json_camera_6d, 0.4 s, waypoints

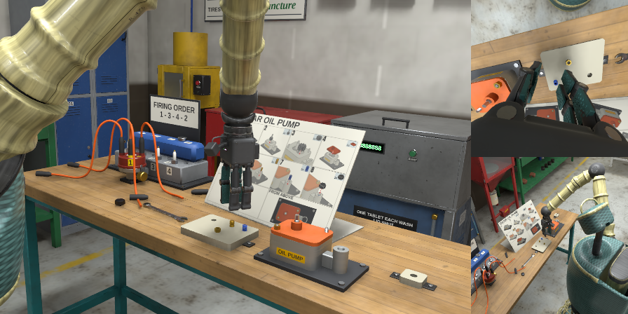R 0 96 1040, -3 97 23, -38 -22 90, 40. Camera 447, 3 -97 -23
{"arm": {"position": [0.000, 0.096, 1.040], "rotation": [-0.923, 0.059, -0.380, -0.383, -0.220, 0.897], "gripper": 0.040}}

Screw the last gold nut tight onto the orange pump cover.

{"arm": {"position": [-0.032, 0.124, 1.072], "rotation": [-0.337, 0.202, -0.920, -0.941, -0.109, 0.321], "gripper": 0.040}}
